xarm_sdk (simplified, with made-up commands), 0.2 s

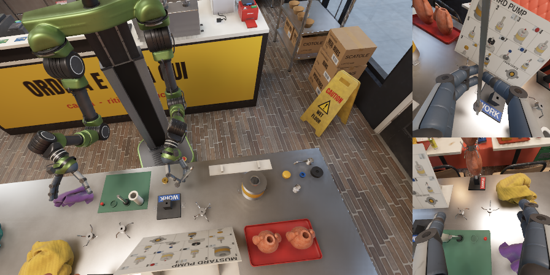R 576 -356 1063, 76 -20 -62, -25 -97 0, 126, tips 0 -75 146, 12 74 147, -12 74 147. L 679 74 1003, 86 0 -50, 12 -97 21, 1, tips 0 8 144, 12 -10 146, -12 -10 146. Base. Camera 1073 107 1830, -55 15 -82, 38 92 -8
right.set_servo_cartesian([576.2, -355.7, 1063.1, 180.0, -51.9, -14.7])
right.set_gripper_position(850)
right.move_thumb(0.0, -74.9, 145.6)
right.move_index(11.5, 73.6, 146.7)
right.move_middle(-11.5, 73.6, 146.7)
left.set_servo_cartesian([679.2, 74.2, 1003.0, 157.2, -57.0, 26.3])
left.set_gripper_position(8)
left.move_thumb(0.0, 8.4, 143.7)
left.move_index(11.5, -9.9, 146.3)
left.move_middle(-11.5, -10.0, 146.3)
base.move(0.0, 0.0, 0.0)

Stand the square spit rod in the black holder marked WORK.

right.set_servo_cartesian([576.2, -355.9, 1063.1, 179.9, -51.9, -14.7])
left.set_servo_cartesian([687.8, 18.3, 1025.0, 164.2, -70.5, 10.5])
left.set_gripper_position(0)
left.move_thumb(0.0, -16.7, 128.7)
left.move_index(11.5, 15.0, 132.3)
left.move_middle(-11.5, 14.8, 132.4)
base.move(0.0, 0.1, 0.0)
